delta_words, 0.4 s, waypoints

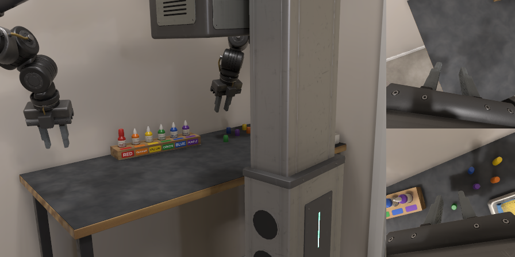R 100 298 1587, -19 91 36, 89 1 46, 32. L -378 278 1069, -2 93 37, 100 0 6, 38. Base. Camera 425, -1 23 97, 100 4 0

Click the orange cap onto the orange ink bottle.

R right 113 down 49 away 69 cw 6 L right 0 B500500500
